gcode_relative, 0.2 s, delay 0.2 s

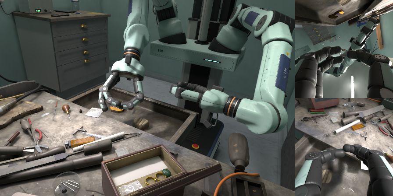R 838 13 115, 68 24 -69, 39 -92 7, 13, tips 0 -8 158, 15 6 159, -15 50 175. L 695 139 169, -13 -99 -1, 94 -13 31, 10, tips 0 19 159, 15 -15 160, -15 -12 160. Camera 1310 371 453, -78 -43 -45, -51 86 6

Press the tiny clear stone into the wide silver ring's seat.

T1 G91 G1 X0.2 Y0.2 Z-2.7 A0.0 B0.0 C0.0 S12.5
T2 G91 G1 X0.0 Y0.0 Z0.0 A0.0 B0.0 C0.0 S0.0
